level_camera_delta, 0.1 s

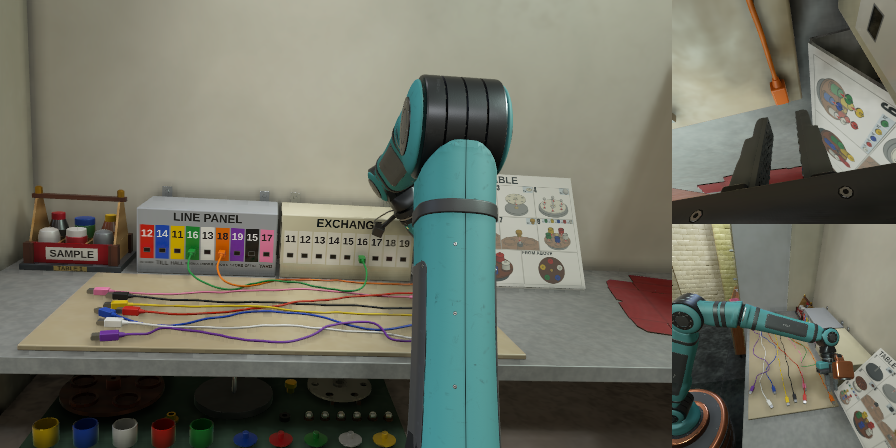R 253 312 1242, 56 82 10, -12 -4 99, 22. Camera 381, 1 19 98, 100 -6 0

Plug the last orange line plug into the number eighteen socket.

R507504501500503499500
